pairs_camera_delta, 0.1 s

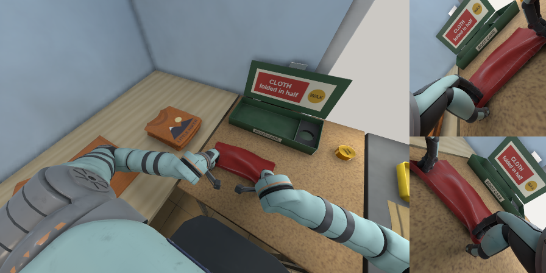R 195 177 516, 3 68 74, 45 -67 59, 21, tips 13 22 105, 18 55 105, 4 56 104. L 36 108 585, 12 54 83, -44 78 -45, 21, tips 13 -22 104, 18 -56 106, 3 -57 105. Base. Camera 548, -8 -59 -80

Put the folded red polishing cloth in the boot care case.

R: position x=+3 y=-3 z=+5 rotation rx=-0.1 ry=+0.0 rz=+0.1 grip=+1 thumb thumb_x=+0 thumb_y=+0 thumb_z=+0 index index_x=+1 index_y=+1 index_z=+0 middle middle_x=-1 middle_y=+2 middle_z=+1 | L: position x=+0 y=+0 z=+1 grip=+1 thumb thumb_x=+0 thumb_y=+0 thumb_z=+0 index index_x=+0 index_y=+0 index_z=+0 middle middle_x=+0 middle_y=+0 middle_z=+0 | base forward=+0 left=+0 turn_left=+0.0
